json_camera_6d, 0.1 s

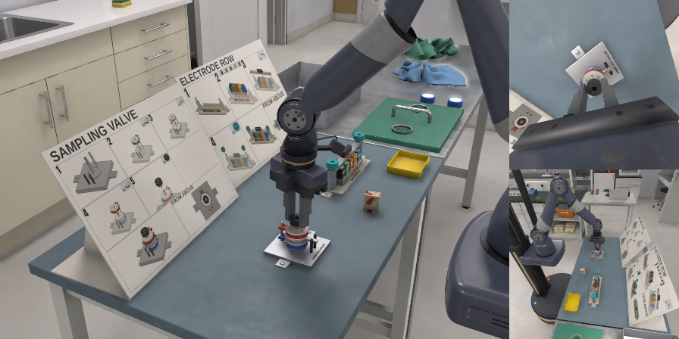R 84 95 1100, 1 89 46, 67 33 -67, 28. Base. Camera 666, -2 -89 -46
{"arm": {"position": [0.084, 0.095, 1.100], "rotation": [0.747, -0.315, 0.586, 0.665, 0.334, -0.668], "gripper": 0.028}, "base": [0.000, 0.000, 0.000]}

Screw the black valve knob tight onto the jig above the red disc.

{"arm": {"position": [0.084, 0.096, 1.101], "rotation": [0.975, -0.115, 0.188, 0.220, 0.445, -0.868], "gripper": 0.016}, "base": [0.000, 0.000, 0.000]}
